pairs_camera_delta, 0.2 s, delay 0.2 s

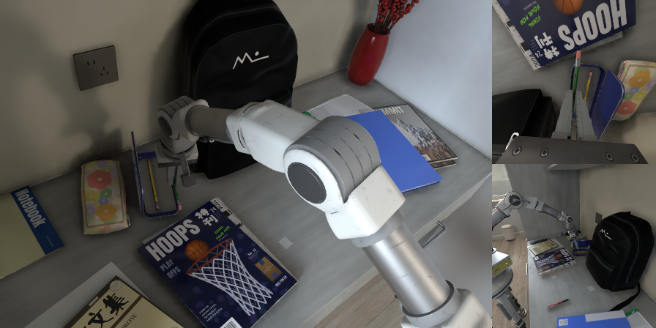R -167 35 923, -20 48 85, -95 12 -29, 5. Camera 1544, 13 -69 -71

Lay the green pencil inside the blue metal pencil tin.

position x=-30 y=-20 z=+37 rotation rx=+0.3 ry=-0.3 rz=+0.2 grip=-5
